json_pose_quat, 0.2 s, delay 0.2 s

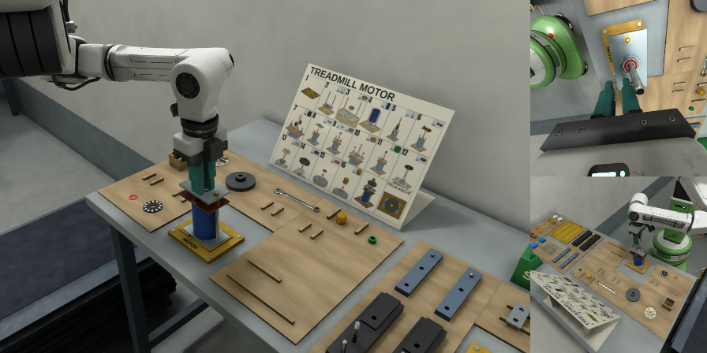R 596 -26 165, 0 0 -100, 100 0 0, 17. Base. Camera 112 -620 686, 63 56 -55, 68 -73 3
{"arm": {"position": [0.596, -0.026, 0.165], "rotation": [0.000, 0.706, 0.709, 0.001], "gripper": 0.017}, "base": [0.000, 0.000, 0.000]}

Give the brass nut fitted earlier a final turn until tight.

{"arm": {"position": [0.618, -0.037, 0.162], "rotation": [-0.001, 0.493, 0.870, 0.001]}}
